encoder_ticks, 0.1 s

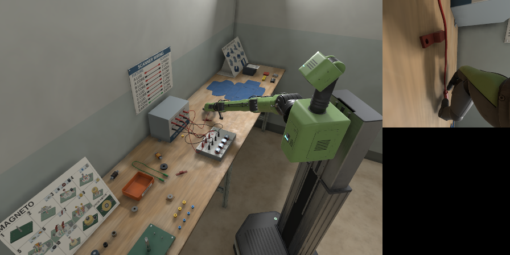R joints 0 58 40 -18 13, 311 -830 5, -25 -75 -62, 95 -32 0, 13, tips 17 27 106, 17 67 108, 6 44 74, -10 40 66. Torso joints 717. Base. Camera 645 751 1059, -9 -79 -61, -99 12 -1
2043,2712,2506,1839,2195,13,17,27,106,17,67,108,6,44,74,-10,40,66,717,0,0,2048

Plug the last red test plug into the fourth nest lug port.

2059,2705,2485,1853,2181,13,17,27,106,17,66,108,6,44,74,-10,41,65,717,0,0,2048
